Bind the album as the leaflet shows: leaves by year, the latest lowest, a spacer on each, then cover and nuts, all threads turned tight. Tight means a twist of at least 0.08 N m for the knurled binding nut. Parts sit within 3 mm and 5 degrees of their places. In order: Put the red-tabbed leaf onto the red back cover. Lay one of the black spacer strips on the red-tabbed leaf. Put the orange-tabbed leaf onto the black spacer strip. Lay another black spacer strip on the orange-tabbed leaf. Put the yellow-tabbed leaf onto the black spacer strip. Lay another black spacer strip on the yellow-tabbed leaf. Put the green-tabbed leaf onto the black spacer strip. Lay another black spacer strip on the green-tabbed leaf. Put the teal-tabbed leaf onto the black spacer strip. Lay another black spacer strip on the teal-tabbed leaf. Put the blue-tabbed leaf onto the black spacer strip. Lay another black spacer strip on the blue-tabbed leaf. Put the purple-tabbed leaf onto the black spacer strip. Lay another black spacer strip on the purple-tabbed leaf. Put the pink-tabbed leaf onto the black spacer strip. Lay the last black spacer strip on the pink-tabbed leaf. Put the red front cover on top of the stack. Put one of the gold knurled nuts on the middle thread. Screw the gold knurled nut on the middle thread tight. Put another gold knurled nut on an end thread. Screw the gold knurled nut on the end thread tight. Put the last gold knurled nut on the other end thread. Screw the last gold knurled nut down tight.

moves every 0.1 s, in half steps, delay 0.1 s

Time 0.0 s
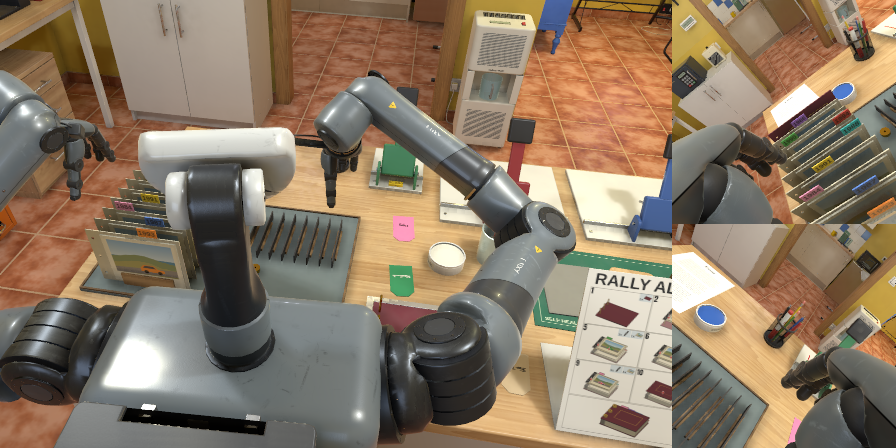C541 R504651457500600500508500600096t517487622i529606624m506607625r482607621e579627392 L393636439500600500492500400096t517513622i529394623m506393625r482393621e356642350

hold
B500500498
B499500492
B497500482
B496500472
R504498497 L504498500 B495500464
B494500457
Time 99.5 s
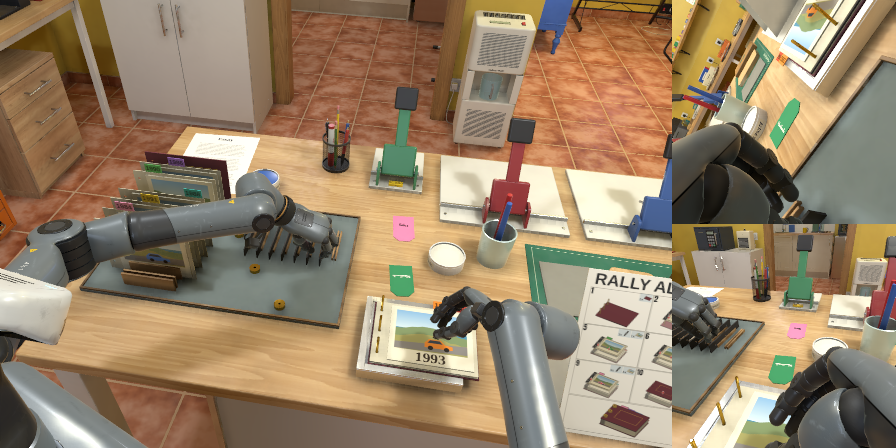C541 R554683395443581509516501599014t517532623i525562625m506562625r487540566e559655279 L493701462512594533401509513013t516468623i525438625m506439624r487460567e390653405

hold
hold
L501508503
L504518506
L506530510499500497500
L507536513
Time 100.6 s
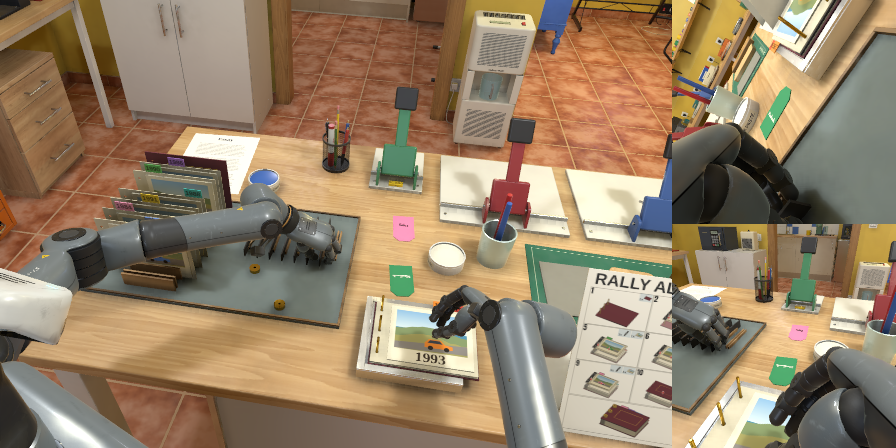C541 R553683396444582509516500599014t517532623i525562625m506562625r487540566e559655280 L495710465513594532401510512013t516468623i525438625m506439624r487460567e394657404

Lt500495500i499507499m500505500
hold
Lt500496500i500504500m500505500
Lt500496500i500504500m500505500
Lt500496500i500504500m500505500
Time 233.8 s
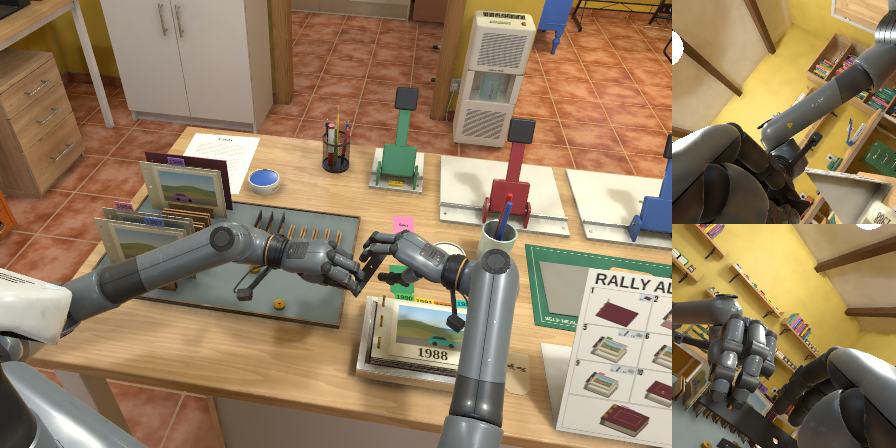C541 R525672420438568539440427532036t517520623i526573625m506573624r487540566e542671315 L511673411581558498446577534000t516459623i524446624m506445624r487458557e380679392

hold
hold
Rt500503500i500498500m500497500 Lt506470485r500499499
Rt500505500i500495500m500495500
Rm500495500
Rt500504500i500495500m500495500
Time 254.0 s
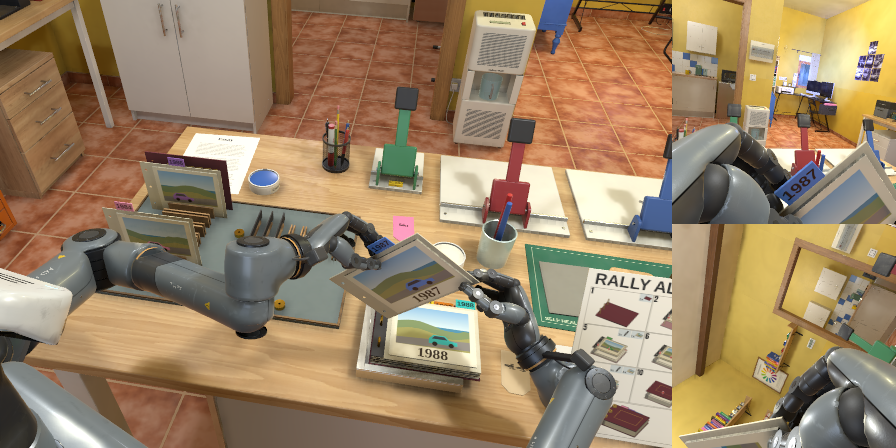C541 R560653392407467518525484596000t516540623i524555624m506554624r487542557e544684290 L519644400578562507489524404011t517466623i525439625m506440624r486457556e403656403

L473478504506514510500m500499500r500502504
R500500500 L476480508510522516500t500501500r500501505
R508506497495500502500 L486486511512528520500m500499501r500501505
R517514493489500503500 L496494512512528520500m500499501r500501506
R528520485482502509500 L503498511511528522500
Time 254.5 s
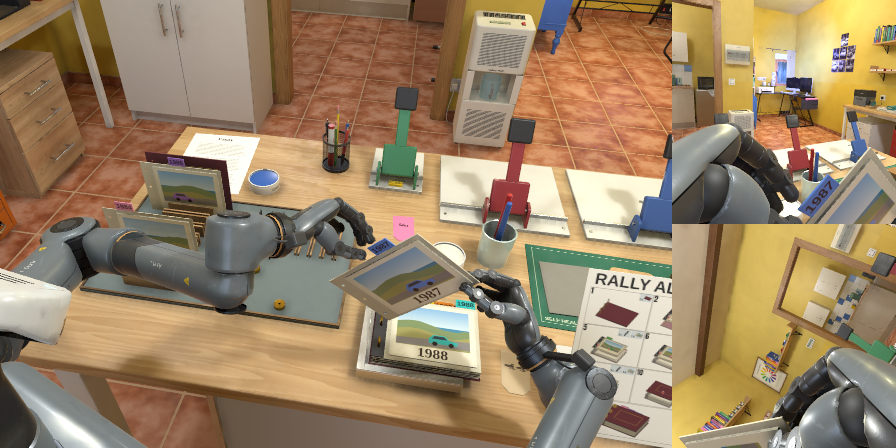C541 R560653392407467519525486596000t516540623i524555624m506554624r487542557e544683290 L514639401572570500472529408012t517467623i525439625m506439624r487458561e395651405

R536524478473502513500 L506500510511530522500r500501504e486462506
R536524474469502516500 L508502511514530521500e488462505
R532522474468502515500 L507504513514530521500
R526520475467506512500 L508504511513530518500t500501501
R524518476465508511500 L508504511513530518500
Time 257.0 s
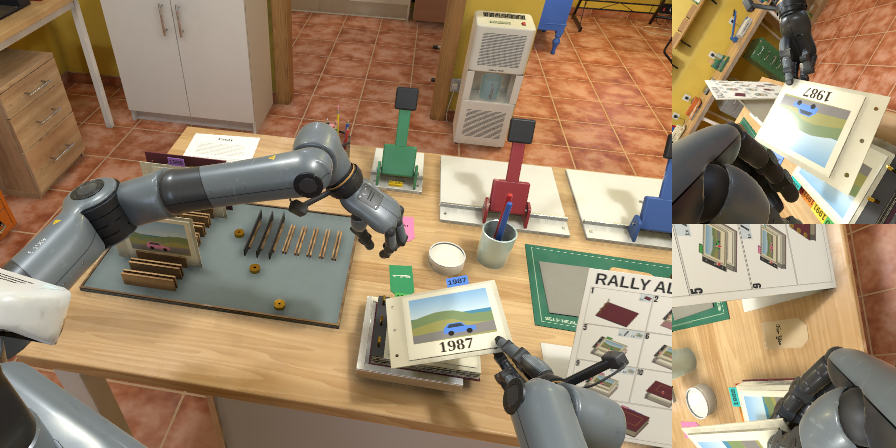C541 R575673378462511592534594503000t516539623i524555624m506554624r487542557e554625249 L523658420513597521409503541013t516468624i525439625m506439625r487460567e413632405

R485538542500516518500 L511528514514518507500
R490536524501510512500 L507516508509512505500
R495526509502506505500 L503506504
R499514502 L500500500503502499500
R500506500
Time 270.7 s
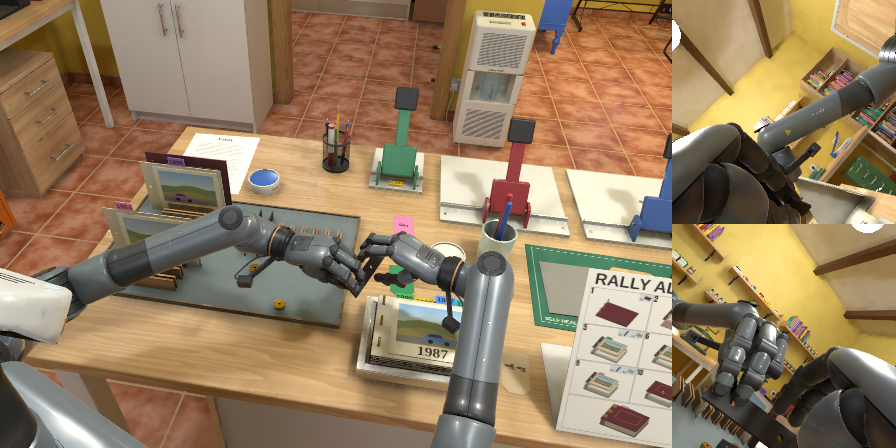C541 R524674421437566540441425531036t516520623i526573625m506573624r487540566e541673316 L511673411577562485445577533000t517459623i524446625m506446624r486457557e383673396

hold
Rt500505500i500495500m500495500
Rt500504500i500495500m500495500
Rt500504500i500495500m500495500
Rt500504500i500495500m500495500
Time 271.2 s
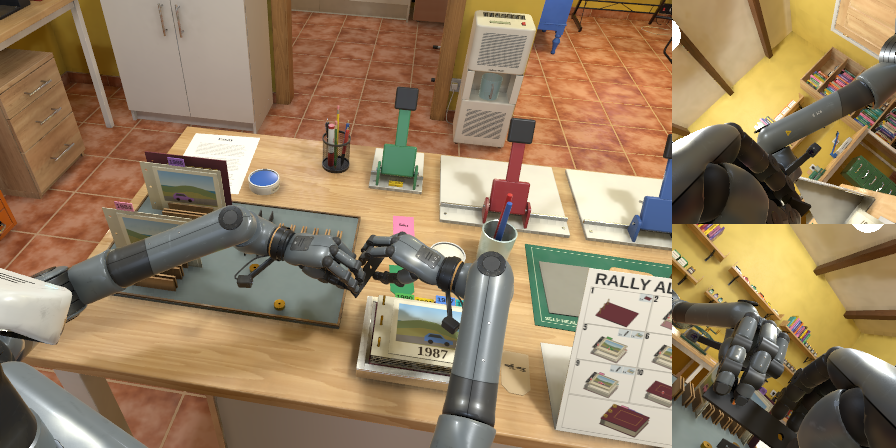C541 R523674421437567540441425531024t517526623i525567625m506567624r487540566e541673316 L511673411577562485445577533000t517459623i524446625m506446624r486457557e383673396

Rt501500500i500499500m500499500
Rt501504499i500498499m500499499
Rt501509498i500497499m500497499r500500497
Rt500510498i500496499m500496499
Ri500495499m500495498r500500497
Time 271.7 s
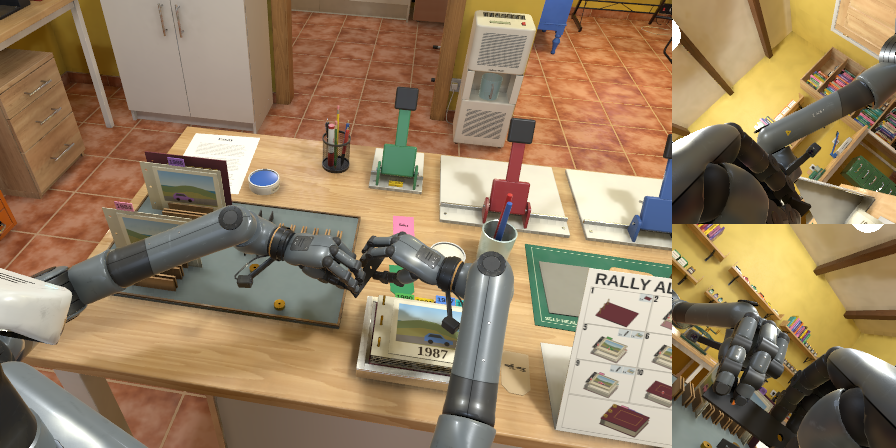C541 R523674421437567540441425531021t517527624i525564625m506565625r487540566e541673316 L511673411577562485445577533000t517459623i524446625m506446624r486457557e383673396

Rt501509498r500500497
Rr500500497
Rr500500497
hold
Rr500501497 Lt502484494i499510497m500507497
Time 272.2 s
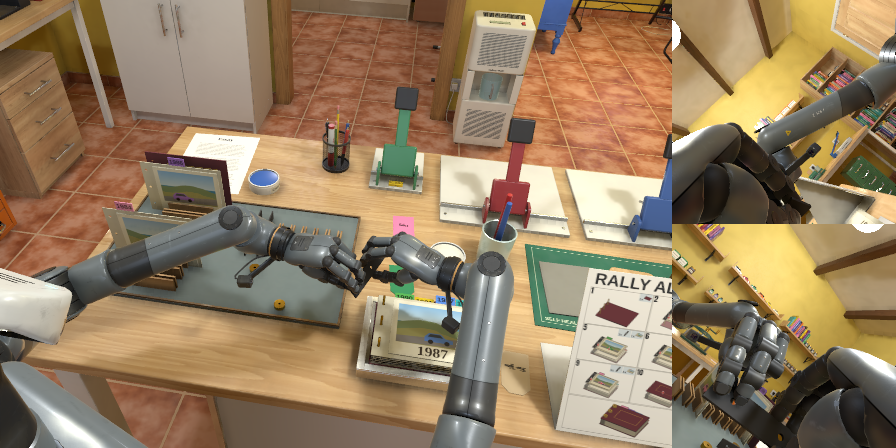C541 R523674421437567540441425531020t517528624i525564625m506564624r487540561e541673316 L511673411577562485445577533000t517459623i524446625m506446624r486457557e383673396

Lt501500500i500501500m500501500
Lt500501500i500499500m500499500
Rr500501498 Lt500501499i500498499m500498499
Lt500501499i500498499m500498499
Lt500502500i500497500m500497500
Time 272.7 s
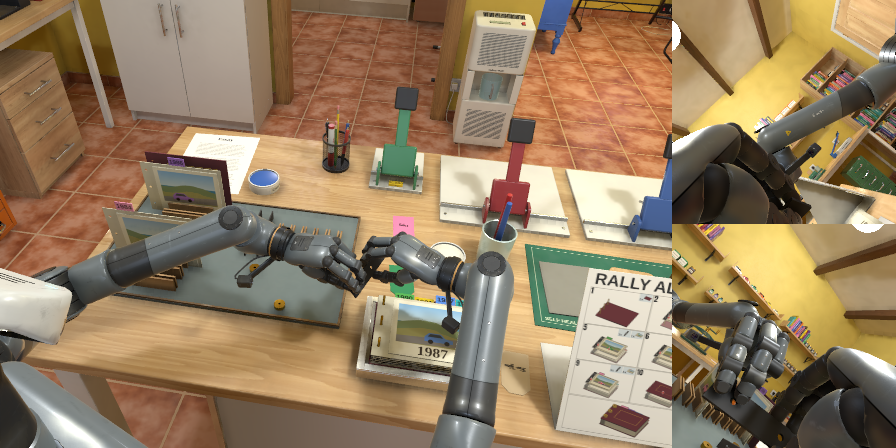C541 R523674421437567540441425531020t517528624i525564625m506564624r487542557e541673316 L511673411577562485445577533002t516462623i524444625m506444624r486457557e383673396

Lt500506500i501494500m500494500r500501504
Lm500496500r500501505
Lt500504500i500497500m500498501r500501505
Lr500501505
Lr500501504
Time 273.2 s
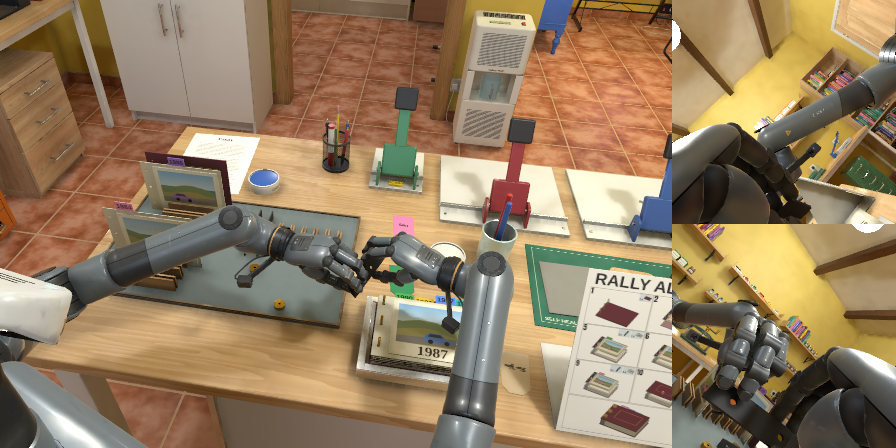C541 R523674421437567540441425531020t517528624i525564625m506564624r486542556e541673316 L511673411577562485445577533013t516468623i525438625m506439624r487458562e383673396

Lr500501504
hold
hold
L488488505501498503500e487482507
L479478514502498510500e478464516
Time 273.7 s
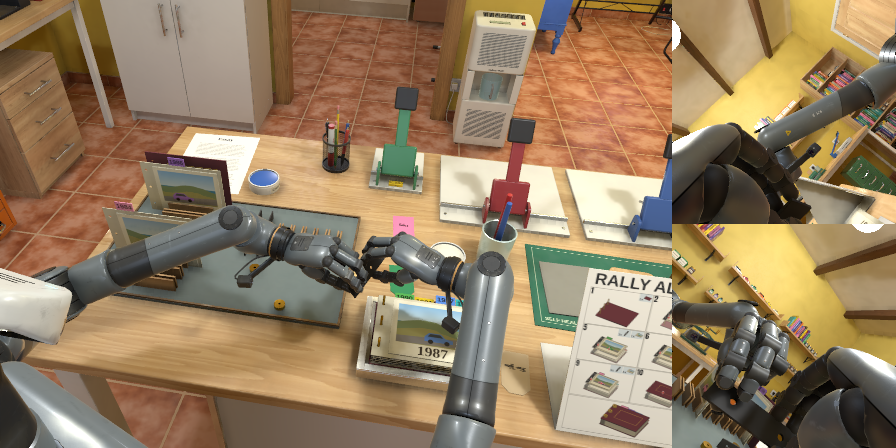C541 R524674421437567540441425531020t517528624i525564625m506564624r486542556e541673316 L511673411577562485445577533013t516468623i525438625m506439625r487460567e383673396

L480472521502496521500e485442526
L489472530502494530500e494420533
R504500497498498495500 L497472532505494534500e509418531
R505504494497496489500 L503478533506494537500e520424526
R505508491494492481500 L508480533506492537500e531426523
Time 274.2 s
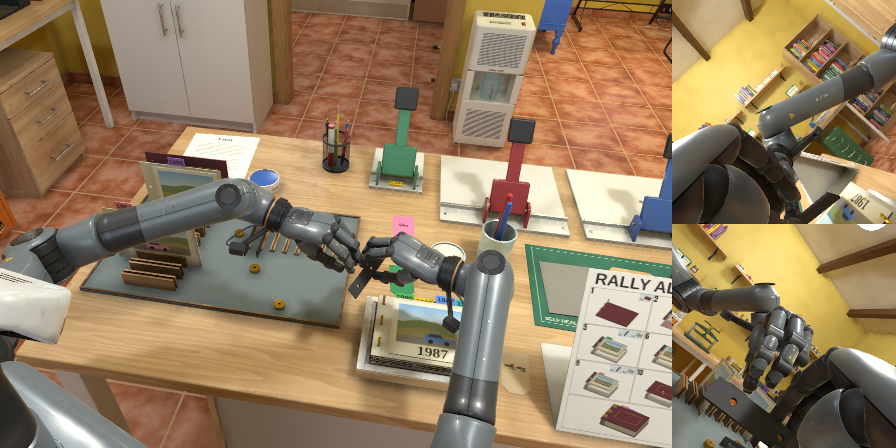C541 R524674421438569539439427531020t517528624i525564625m506564624r486542556e541672316 L508666418561579490427561532013t516468623i525438625m506439625r487460567e380657403

R504512488491488473500 L508480533506492537500
R506514485489486469500 L509484531506492537500
R506514485487486469500e515464510 L514486530506492537500
R506516485487486469500 L516486531506492537500
R507516486490486468500 L516486531506492537500
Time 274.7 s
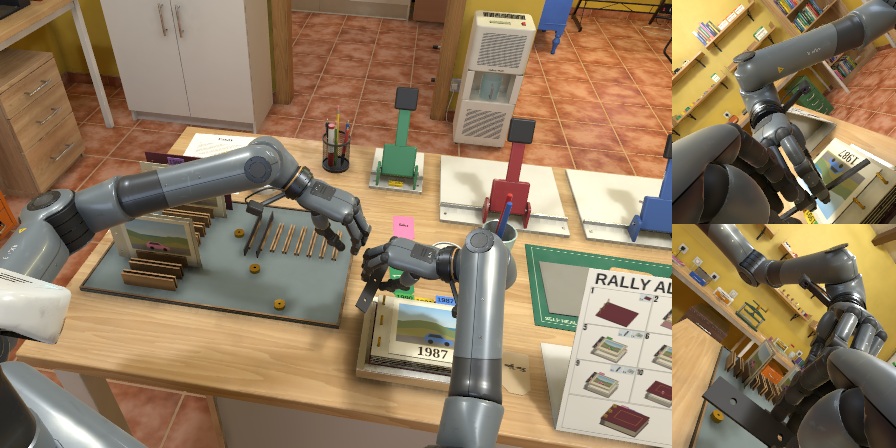C541 R526678417455586525419449529020t517528624i525564625m506564624r486542556e544665318 L510662427531595496409531529013t516468623i525438625m506439625r487460567e392639407

R505518487490486468500 L516486531506492537500
R505518487489486469500 L515486528505494534500
R506522485489486469500 L511490522505494525500
R506524485489486469500 L507494513504496518500
R502528487490486470500 L502496505
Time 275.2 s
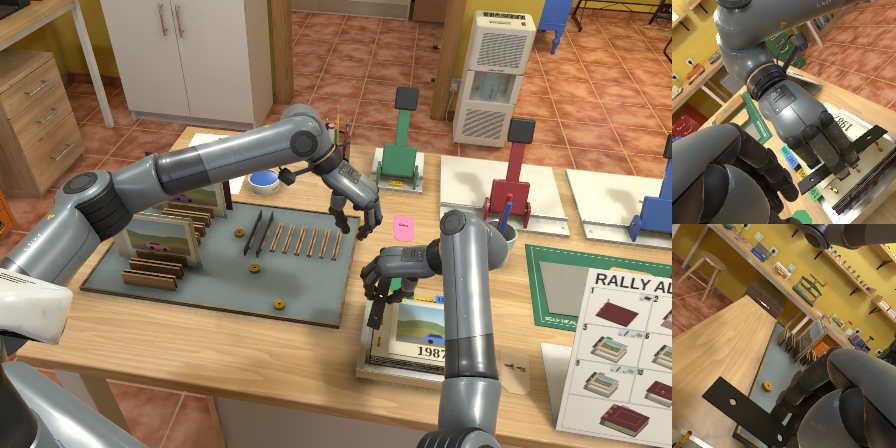C541 R528684412479597511405477521020t517528624i525564625m506564624r486542556e545659321 L513660434502600499403502524013t516468623i525438625m506439625r487460567e410628405

R501530489491488473500
R500526491493492483500 L500500500
R500518496497496492500t500510498m500496499r500501500
hold
R500502500
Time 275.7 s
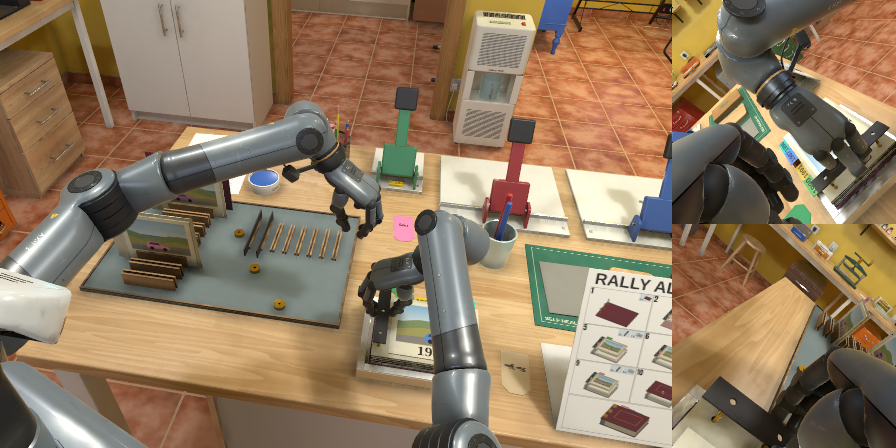C541 R529691410495600504401495514020t516528624i525564625m506564625r486543556e544658322 L513660434500600500403500524013t516468623i525438625m506439625r487460567e413627405

hold
hold
hold
R500504500497502501500
R498508499
R497510501498502499500
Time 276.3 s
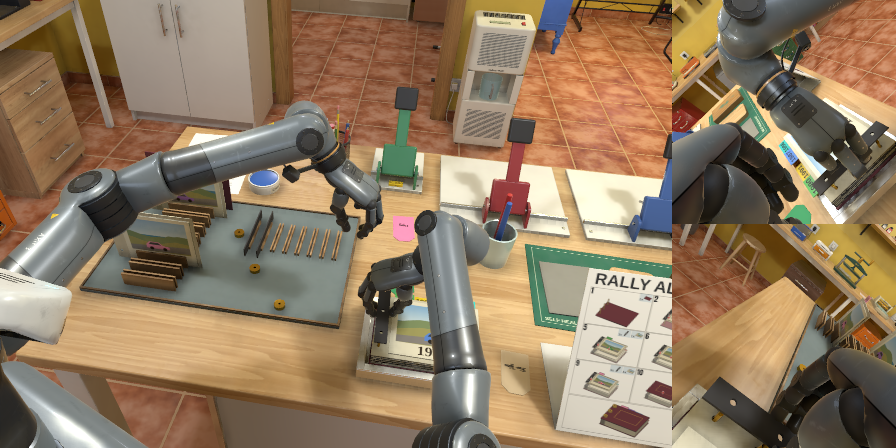C541 R529691410495600504401494515020t516528624i525564625m506564625r486543556e544658322 L513660434500600500403500524013t516468623i525438625m506439625r487460567e413627405

R500510500
R500510500
R500510500
R500508500
R501508498
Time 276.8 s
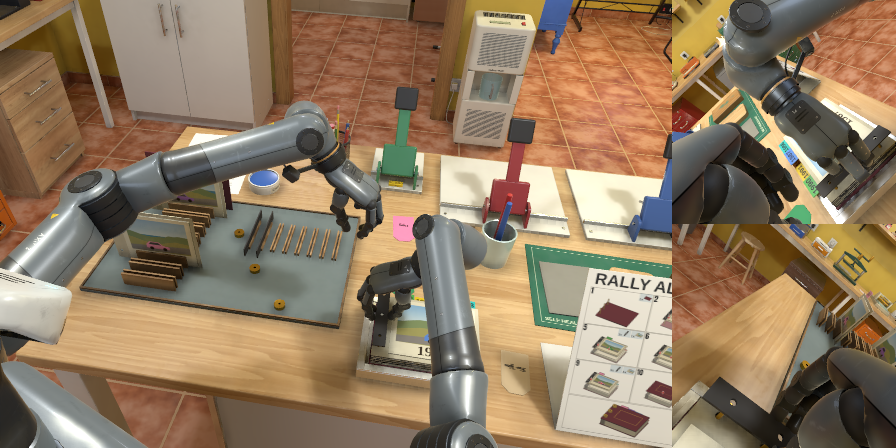C541 R529694410495600503401495516020t516528624i525564625m506564625r486543556e543659322 L513660434500600500403500524013t516468623i525438625m506439625r487460567e413627405

hold
hold
hold
R500504500 L488502510500494500500
R500510500 L476504521500488500500
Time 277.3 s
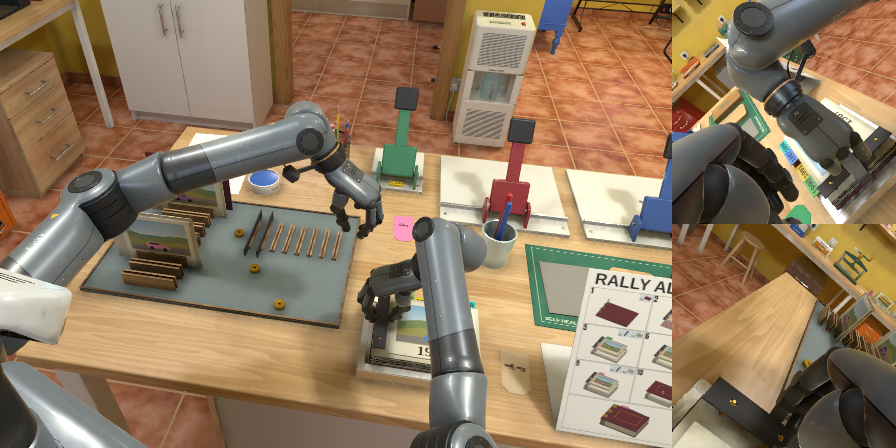C541 R529695410495600503401495516020t516528624i525564625m506564625r486543556e543660322 L513660434500600500403500524013t516468623i525438625m506439625r487460567e413627405

R497512501 L456506538501478498500e450496510
R497510501t501507498i500496499m500496499 L437508553502468496500e433496513
R498506499t500502500i500499500m500499500 L426510561502464496500e424500508
Rt500499500i500501500m500501500 L423512562501462498500e427500503
R500504500t500499500i500501500 L423512562501462498500
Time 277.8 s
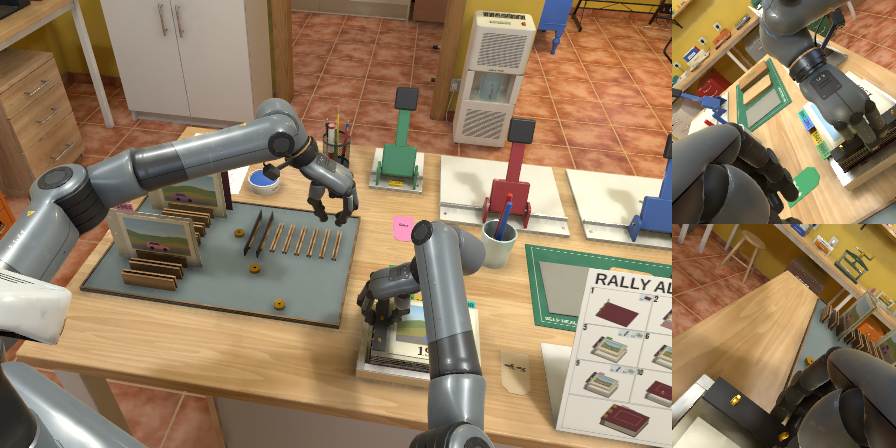C541 R529697410496600503401495516020t516527624i525564625m506565625r486543556e543660322 L500662445501600501400501501013t516468623i525438625m506439625r487460567e398627407

Rt500498500i500502500m500502500 L422512561501462498500
R501496498499502502500t500497500i500503500m500503500 L418514559501462498500
R503488499499506502500t500493500i501506500m500506500r500499502 L419514557502462496500
R509476496495514504500t501493500i501506500m500506500r500499505 L420514555502462496500
R515466492491524509500t501496500r500499505 L416514554501462498500e446494486
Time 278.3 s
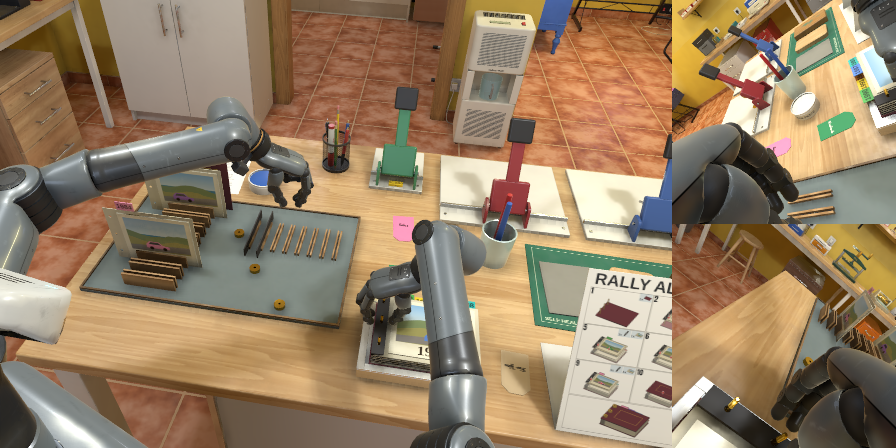C541 R529696410495600503402495518028t516524624i525569625m506569625r486543557e543660322 L478665462502600503406503466013t516468623i525438625m506439625r487460567e380628406

R519468489490532511500t501499500r500499505 L417512552499462497500e452490484
R522476489491534513500r500499505e519500472 L420510551501462498500
R522484489491534513500r500499504e517502471 L421506549501462498500
R521486490489534512500r500499503e516502470 L423502550501462498500
R522490489489534512500 L423500550500460500500
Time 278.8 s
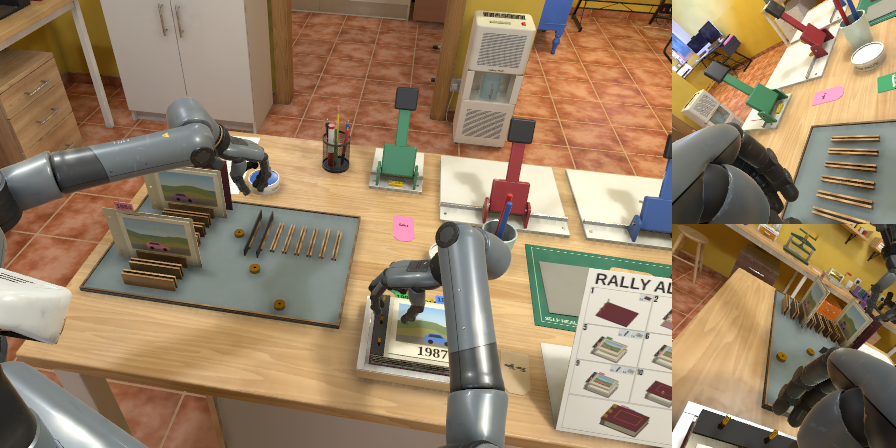C541 R534689407485599497411488545036t517520624i526573625m506573625r487541565e548660316 L456668476503600504424505435013t516468623i525438625m506439625r487460567e367626402

R522488489489534512500 L428494548501460498500
R522492489489536512500 L431488548503462499500
R522492489489534512500 L432484546503462499500
R523494487489534512500 L432482546503462499500
R520494488489534512500 L433484547503462499500
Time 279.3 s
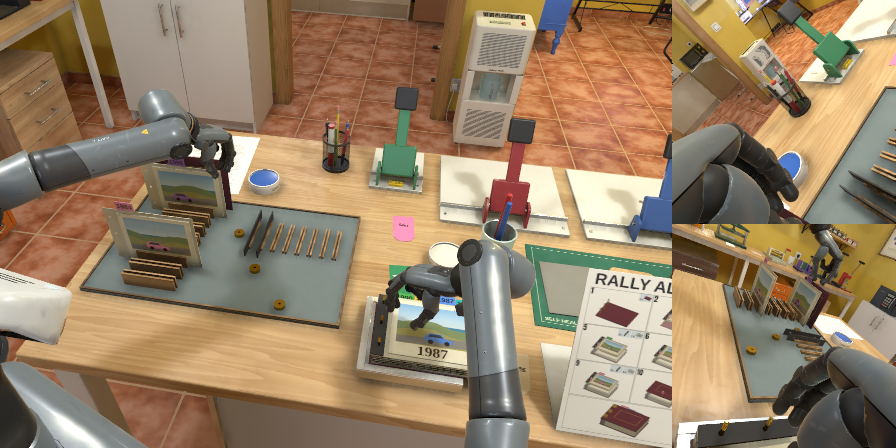C541 R539686404472596494433485572036t517520624i526573625m506573625r487540566e551662307 L435666489503600505453506412013t516468623i525438625m506439625r487460567e362625399

R520494488490534511500 L439488545501462498500
R523496487490534511500 L443494541501466498500
R522496489489534512500 L459506531502476501500
R520496488489536512500 L477516518502486501500
R520496488489536512500 L491512509
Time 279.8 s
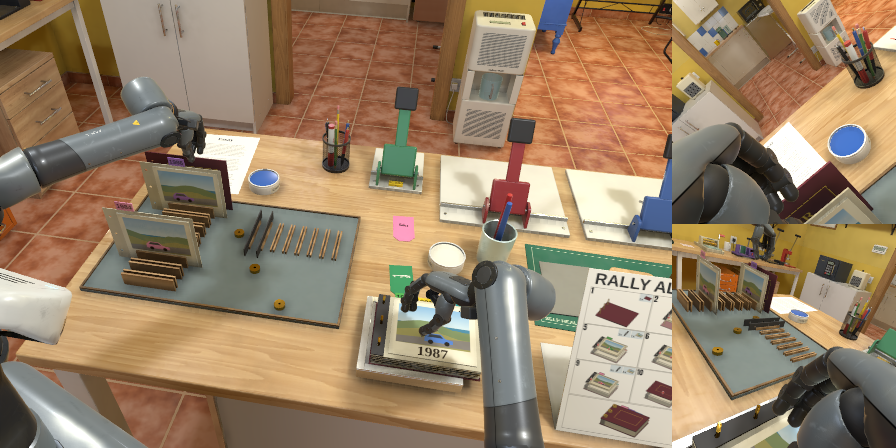C541 R545685401459591496461487591036t517520624i526573625m506573625r487540566e554663297 L420664500502600506483507402013t516468623i525438625m506439625r487460567e363626400

R521496486489534512500
R521498486489534512500 L498500499
R520498488489534512500
R520498488489534512500e508492463
R520498488490532511500
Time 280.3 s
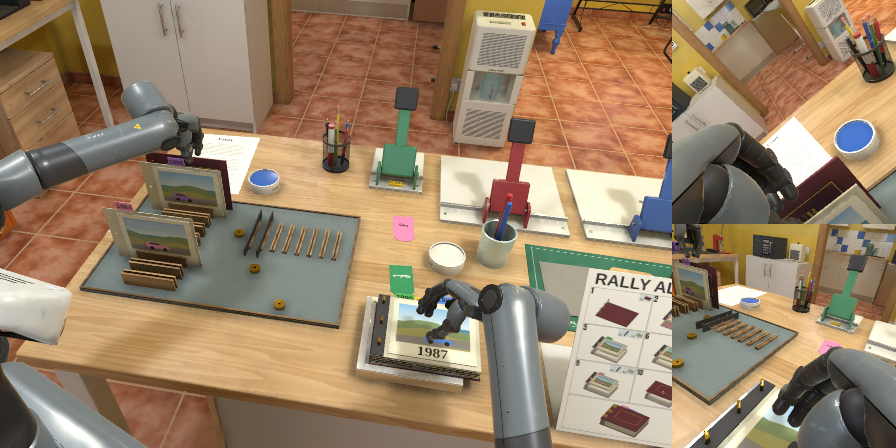C541 R550684398448586503495494600036t517520624i526573625m506573625r487540566e556663287 L418666501502600507485507401013t516468623i525438625m506439625r487460567e363626400

R514498489494524508500
R510500494495516506500 L500498500500498500500
R505500496498508504500
hold
R500500500
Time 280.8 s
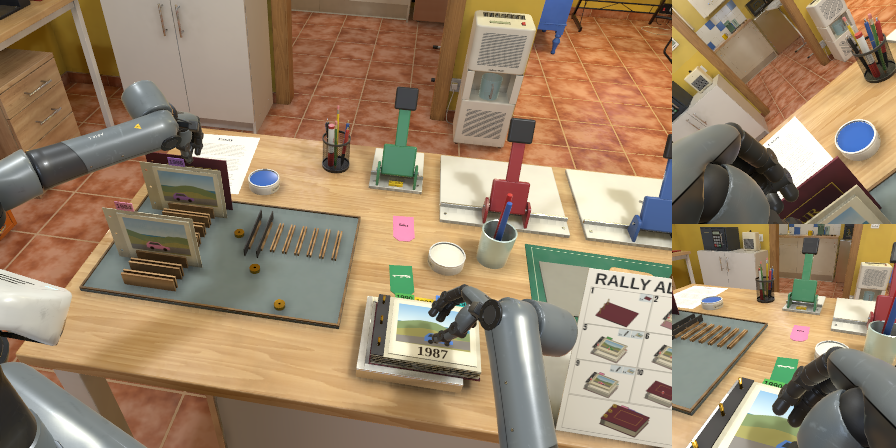C541 R553683396443582509515500599036t517520624i526573625m506573625r487540566e557662281 L418666502502600507486507401013t516468623i525438625m506439625r487460567e363626400

hold
L501502498
L500512500
L499526502
L500542504500498500500e500510500
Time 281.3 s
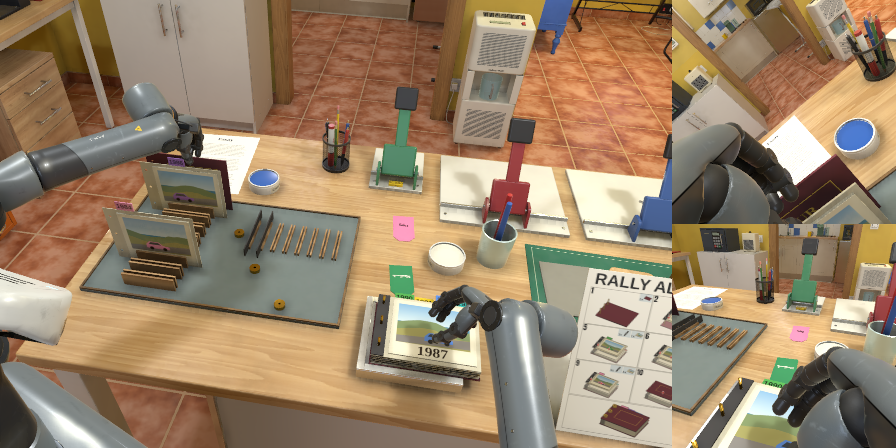C541 R553683396443582509515500599036t517520624i526573625m506573625r487540566e557662281 L418668502502600507486507401013t516468623i525438625m506439625r487460567e363627400

L500552504e504510505
L500546504
L501534503501498498500
L502518501
L500506500500500500500
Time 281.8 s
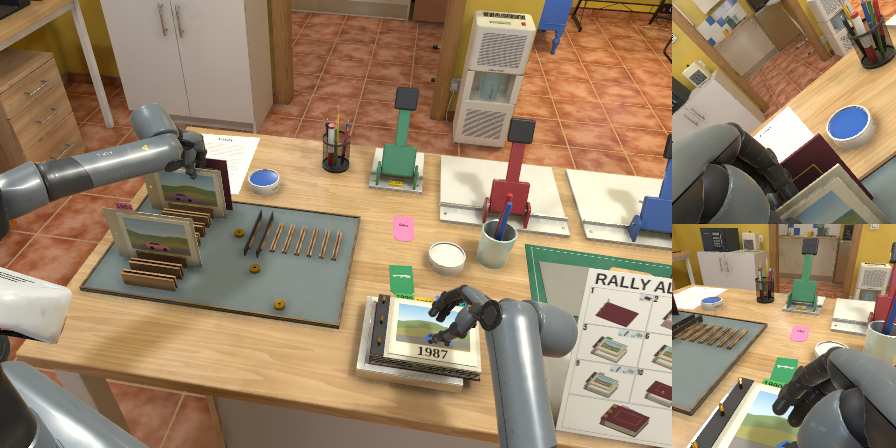C541 R553683396443582509515500599036t517520624i526573625m506573625r487540566e557662281 L418679503502600507488507401013t516468623i525438625m506439625r487460566e363630400

hold
Lt500498501i500503500m500503500
Lt500496501i500505500m500505500
Lt500495500i499505500m500506500
Lt500494500i499506500m500506500
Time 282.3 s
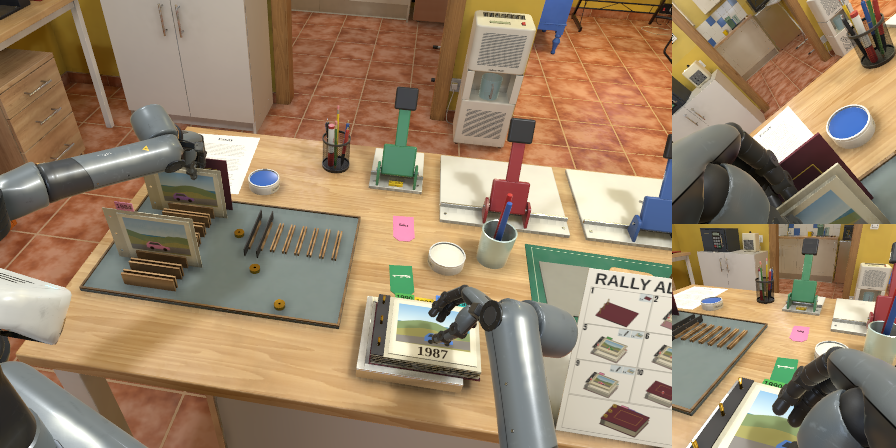C541 R553683396443582509515500599036t517520624i526573625m506573625r487540566e557662281 L418679503502600507488507401007t516466624i525442625m506442625r487460566e364630401

Lt500494500i499506500m500501500
Lt500498500i500503500m500502499
Lt502488495i500506497m500507496r500500499
Lt504476489i499512494m500514493r500500497
Lt505468483i499517491m500517490
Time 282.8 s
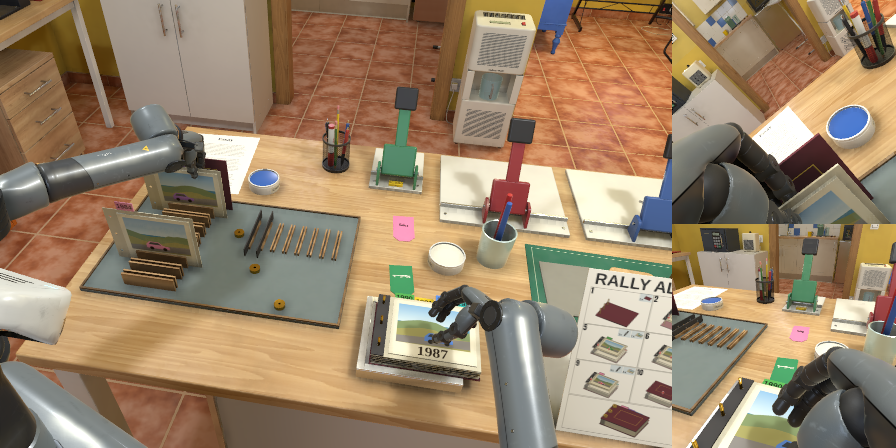C541 R553683396443582509515500599036t517520624i526573625m506573625r487540566e557662281 L418679503502600507488507401000t516462624i524445625m506445625r487460566e364630401

Li499516492m500516491r500500497
R500498500t500503500i500496500m500496500 Li499516493r500500497
R502494501500502504500t500509500i499491500m500490500 L501494498t505469485
R504486500503502511500t500511500i499494500m500494500 L501486498r500500497
R509476500508502520500t500505500i499494500m500493499 L503468499
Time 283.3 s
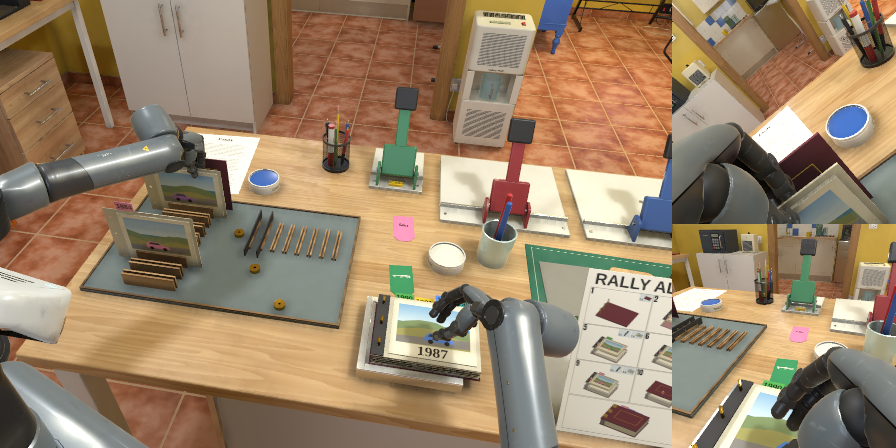C541 R554682396442581509516500599025t517525624i525567625m506567625r487540566e557662281 L418679503502600507488507401000t516461623i524446624m506445625r487459561e364630401

R513468497510502528500t500504500i500496500 L508446497
R515466497511502531500t500503499i500497499 L513428496r500499498
R517466498510504532500t501512497i499493498m500494498r500500498 L521416495
R515468497511502535500t500502500i500498500m500499500r500500501 L533414483499500497500
R515472497511502535500t501506498i500496499m500497499r500500499 L550424465502500492500r500499498
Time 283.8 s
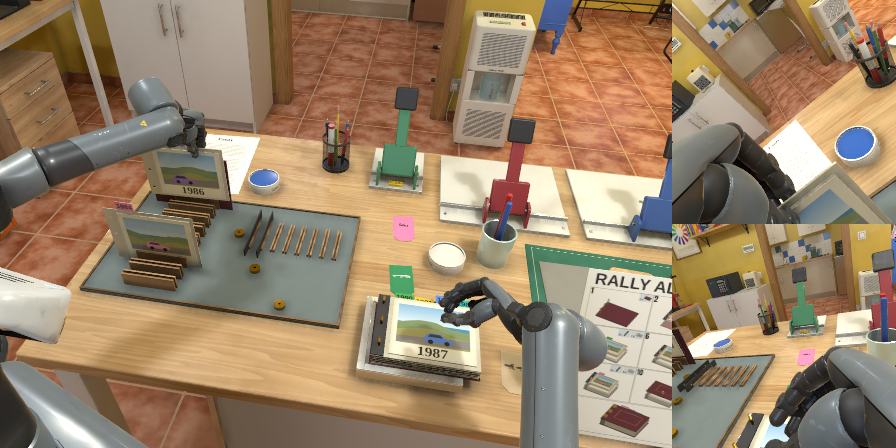C541 R556674396425564517518495598010t517534623i525561624m506561624r487540566e556665282 L421664502503600507488507401000t516461623i524446625m506446624r487459558e365626401

R515474497512502533500t499495501i500503501m500502501r500500501 L560446445502500487500e488480492
R514476494512502533500m500502501 L566470433502500483500e480482487
R515478492511500535500 L568488425500502482500
R517480493511500535500t500498501 L571496424501502480500
R519482494512500533500 L571498424501502480500
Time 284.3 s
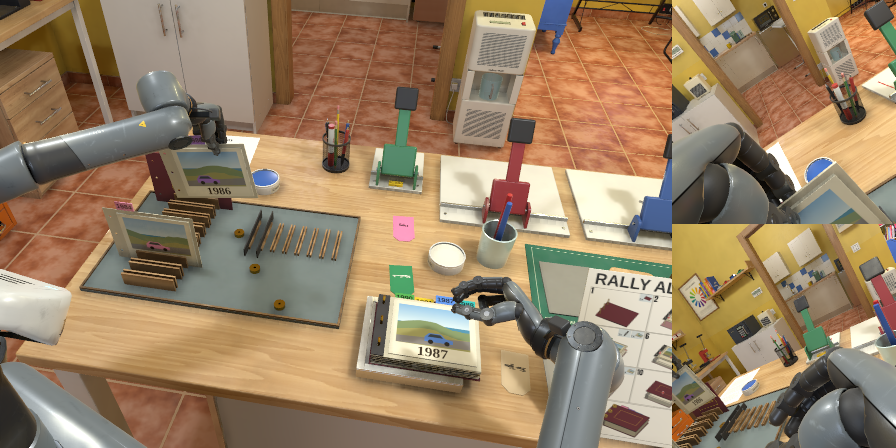C541 R560665395408531524522491597013t517532623i525562625m506561625r487540566e553670284 L440651485516598509488511401000t516461623i524446625m506446624r486458556e362621399

R522482493512498533500 L572498422501502480500
R522482491512498533500 L571494424501502480500
R525484490512498533500 L571494424501504480500e498500499
R529488488512496533500 L571492424501504480500e505498503
R531488489512494533500 L571490424502504483500
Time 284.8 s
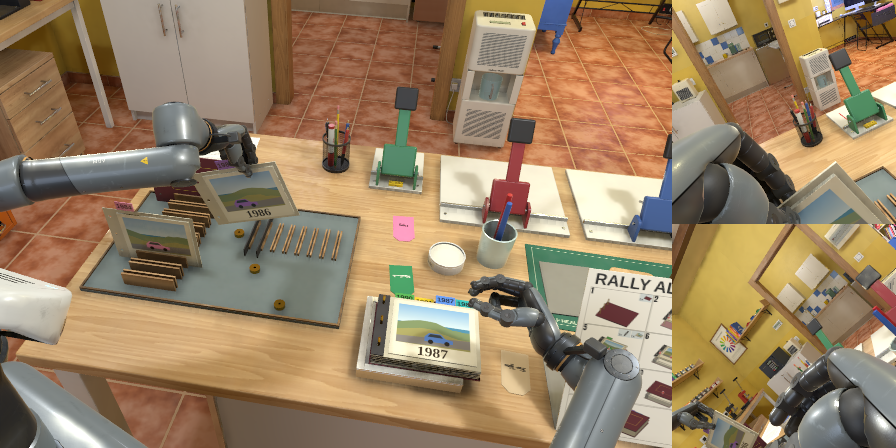C541 R566660392403498524524487596013t517532624i525562625m506561625r487540566e550675288 L460650464534594510489515402000t516461623i524445625m506446624r486458556e359622397

R528486490510496532500 L572488425502504483500
R522486491510496530500 L573486427502504483500
R507488495510496521500 L572484425500504482500
R494488499507498513500 L572482425500506482500e533504515
L571482424503506481500
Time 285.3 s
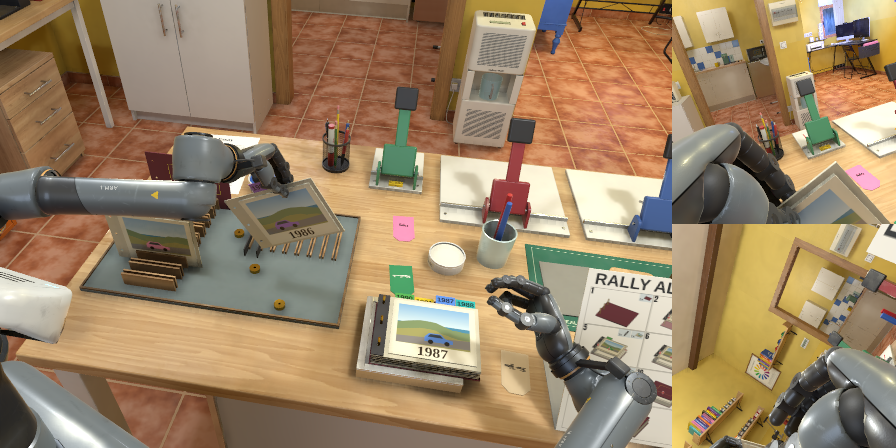C541 R571656390406472519524483596013t517532624i525562625m506561625r487540566e548676294 L481646444549587510488518402000t516461623i524445625m506446624r486458556e365625401

R498498499499500502500 L569482423503504481500
L570482421500504482500
L567482422500504482500e553510516
L566480419501506480500e554512514
L563480418502506479500e557514511
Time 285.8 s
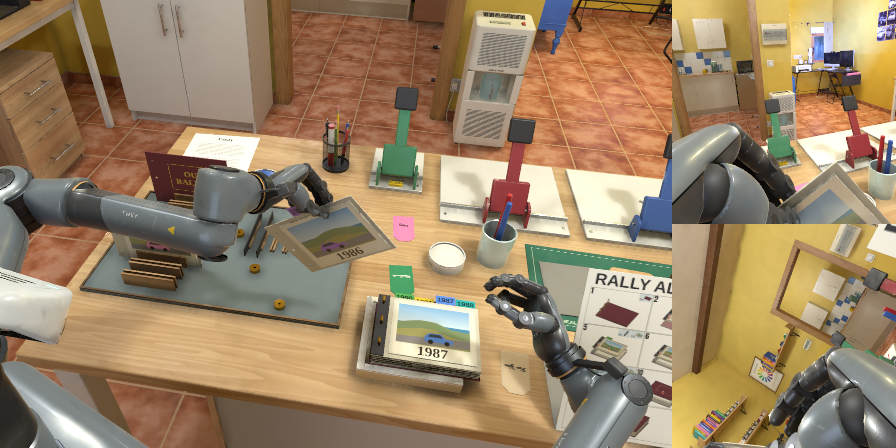C541 R571655390406470519524484596013t517532624i525562625m506561625r487540566e547677294 L500641423563577509488521403000t516461623i524445625m506446624r486458556e377628405

L559482416502504479500e560514510
L561484417499504479500i499517492e568518508
L564488423500504482500e574516504
L565496435501502485500e576514501
Re505496496 L554502456501502489500e563508496
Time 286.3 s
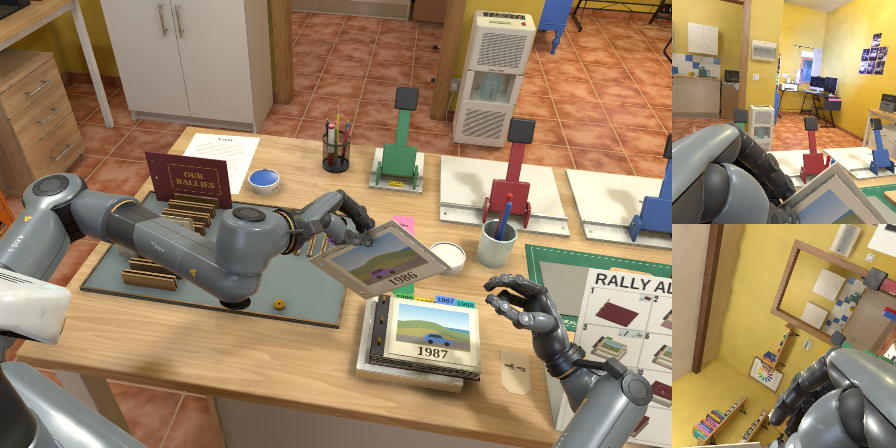C541 R571655390406470519524484596013t517532624i525562625m506561625r487540566e547677294 L518637402576564507489524404000t516461623i524445625m506446624r486458556e395632407

L537504476
L515502492
hold
L499500502
hold
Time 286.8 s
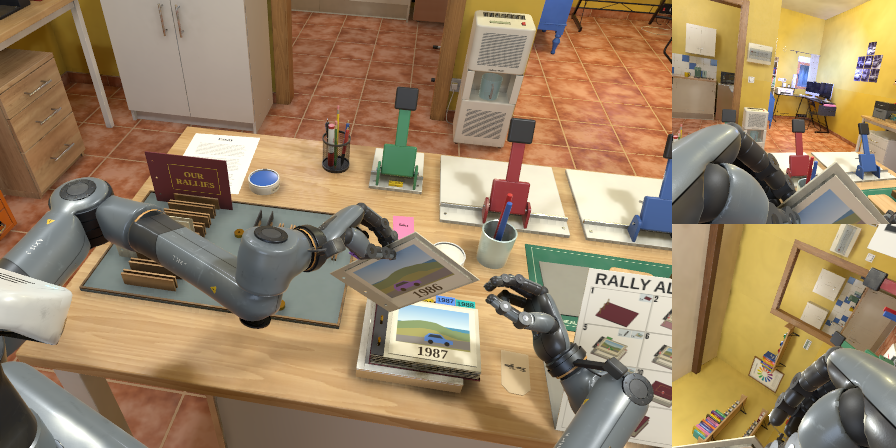C541 R571655390406470519524484596013t517532624i525562625m506561625r487540566e548677293 L525637397578562507489524404000t516461623i524445625m506446624r486458556e405633406

R498498499
R490496502
R478492504501500498500
R462488508502500496500
R454484510500500496500
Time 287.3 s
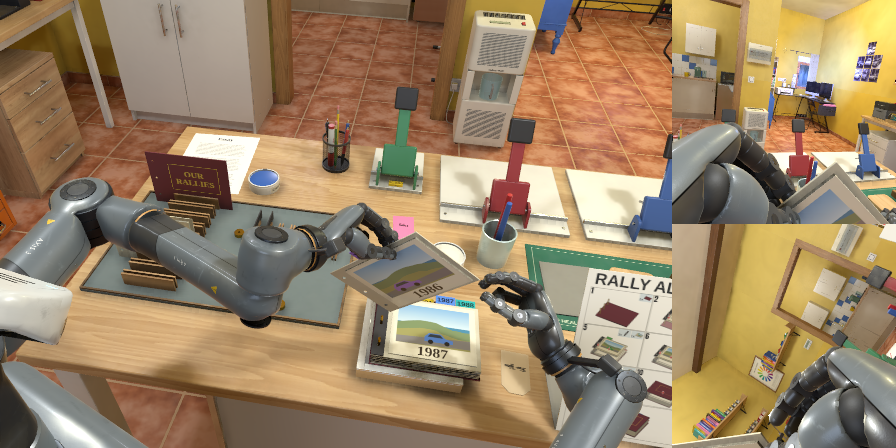C541 R568654391406471519524483596013t517532624i525562625m506561625r487540566e547678292 L525637398578562507489524404000t516461623i524445625m506446624r486458556e405633406

R460486509
R470490505
R486496502
R496498500
hold
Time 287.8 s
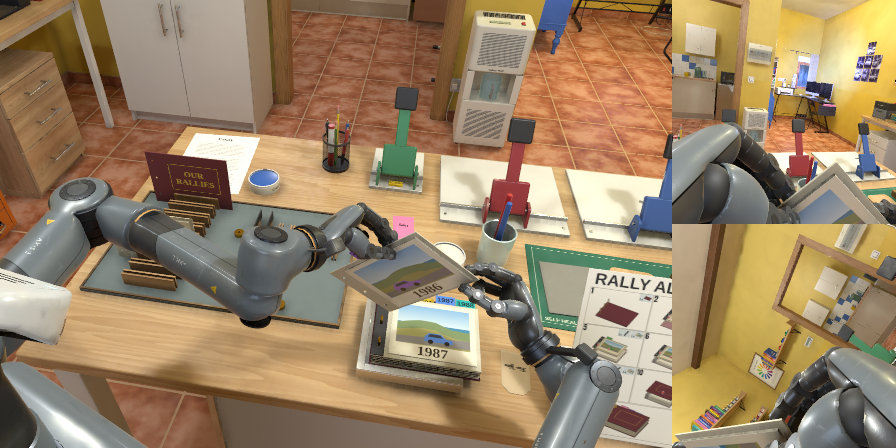C541 R560651392406472519524483596013t517532624i525562625m506561625r487540566e546681289 L525637398578562507489524404000t516461623i524445625m506446624r486458556e405633406

Rt500506500i499494500m500495500
hold
Rt500506500i499493500m500494500
Rt500505500i499494500m500494500
Rt500501499i500498499m500497499 Lt503484494i499509496m500508496
Rt502513495i499493497m500495497r500500499 Lt501500500i500501500m500501500
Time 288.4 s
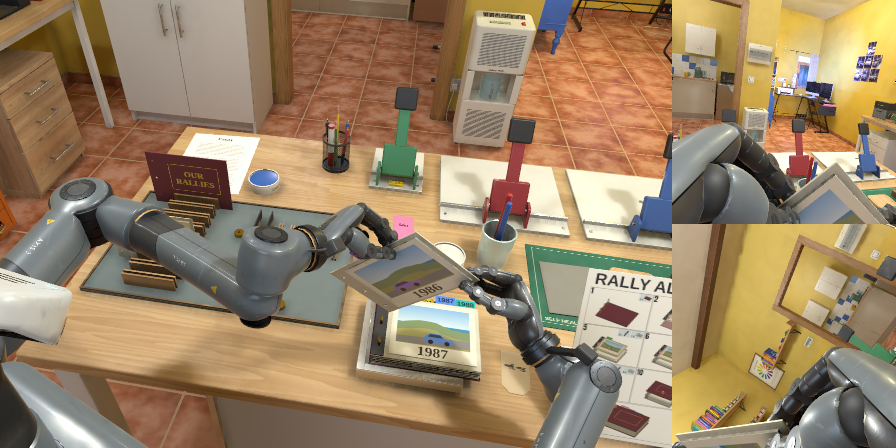C541 R560651392406472519524483596002t517537624i524555626m506556625r487540566e546681289 L525637398578562507489524404000t516461623i524445625m506446624r486458556e405633406

Rt503526489i499488494m500490494r500500497 Lt500501500i500499500m500499500
Rt505534483i499483492m500486492 Lt500501500i500499500m500498500
Rt505532484r500500497 Lt500501499i500498499m500498499
Ri499482492r500500497 Lt500502500i500497500m500497500
Rr500500497 Lt500505500i501495500m500495500r500501504
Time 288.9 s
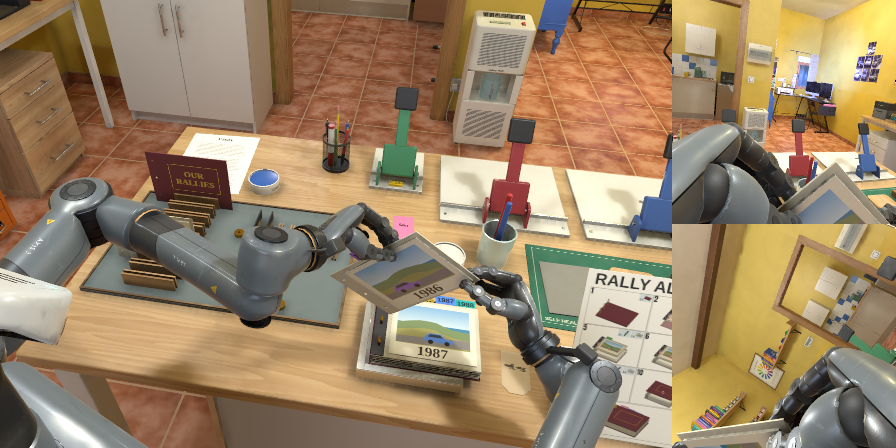C541 R560651392406472519524483596000t516539623i524554625m506554624r487540563e546681289 L525637398578562507489524404004t516464623i524443625m506444624r486458556e405633406

Rm500486492r500500497 Lt500504500r500502506
Lr500502508
Rr500501497
L494494499r500500504
L482486500501502503500
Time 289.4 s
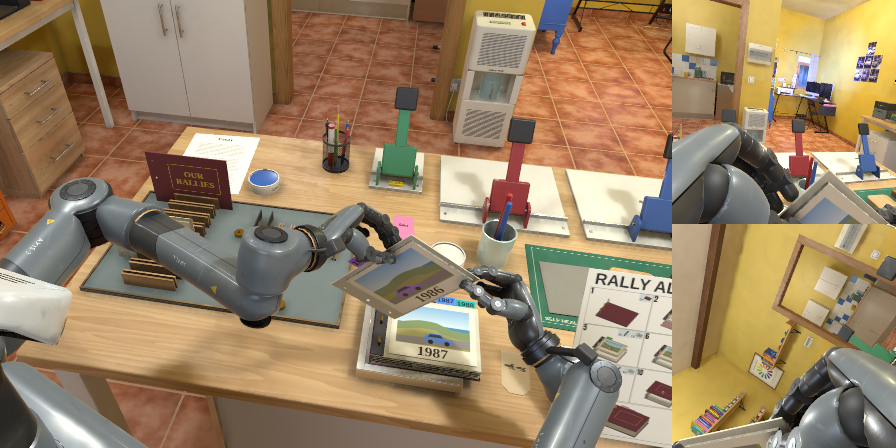C541 R560651392406473519524483596000t516539623i524555625m506554624r487541559e546681289 L525637398578562507489524404013t516468623i525438625m506439624r487460564e405633406

Rr500501499 L474478502504510506500
L474476507506518514500r500500501
R503500499497500501500 L481480511510524521500
R510504494495502502500 L493486510511528522500
R517508489487506504500 L501494512511530522500
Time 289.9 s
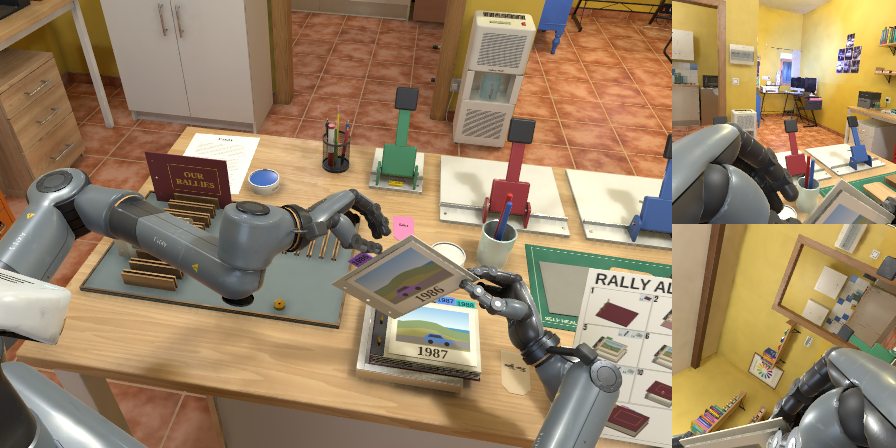C541 R560651392406473519524484596000t516539623i524555625m506554624r487542557e546681289 L519633398572569501475527407014t516468623i525438625m506439625r487460567e397628407

R521510481477508506500 L507496513511530522500e484468496
R522508475471510508500 L507498513511528522500
R523506473469512509500 L508500511511528522500
R520506474466512509500e517468432 L509504514511530522500
R517508475466512509500 L508504515514530521500
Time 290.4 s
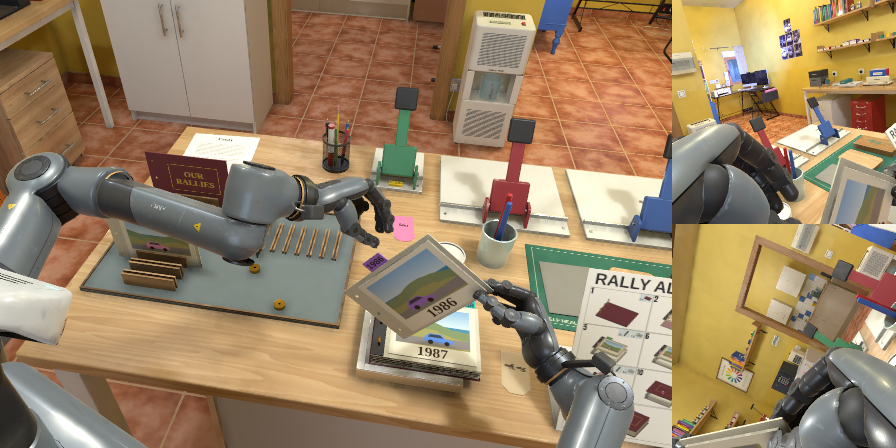C541 R566654388409473533532506595000t516539623i524555625m506554624r487542557e549678277 L520632401556582491445529421014t516468623i525438625m506439625r487460567e394621406

R515510474466512509500 L508506515515530519500
R515510474467512508500 L506508514514530516500
R513510475469512509500 L506508514514532516500
R507512477469514509500 L506508514515532514500
R506514479469514509500 L503510515516532513500
